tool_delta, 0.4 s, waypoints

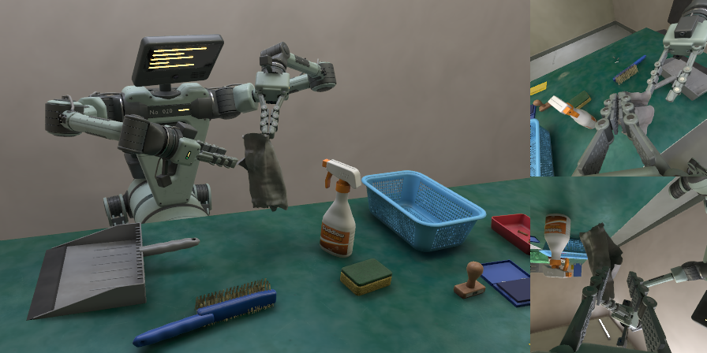R -82 378 965, 65 41 64, -63 -19 75, 36. L 21 320 1000, -5 59 -81, -100 0 6, 2. Camera 595, 2 40 92, 100 -4 0

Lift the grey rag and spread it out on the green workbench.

R501499550499500500500 L500500500500500500504
